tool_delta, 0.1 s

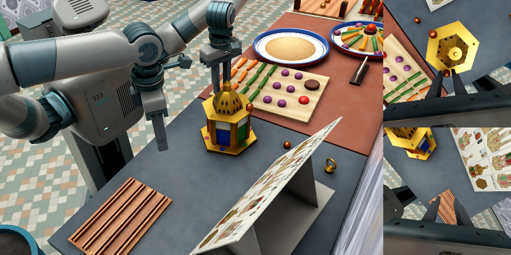R -121 553 576, 0 100 0, 23 0 -97, 42. L 49 642 891, 0 100 0, -85 0 -53, 28. Base. Camera 794, -5 67 74, 100 8 0

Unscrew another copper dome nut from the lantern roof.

R500500500500500500500 L500500500500500568509 B500500500
